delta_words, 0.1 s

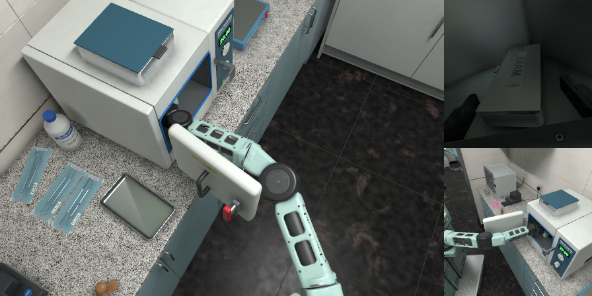R -269 1008 709, -61 21 76, 78 1 62, 110. Camera 1147, -1 90 44, 100 1 0

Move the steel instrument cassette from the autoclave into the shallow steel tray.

R right 10 away 9 cw 3
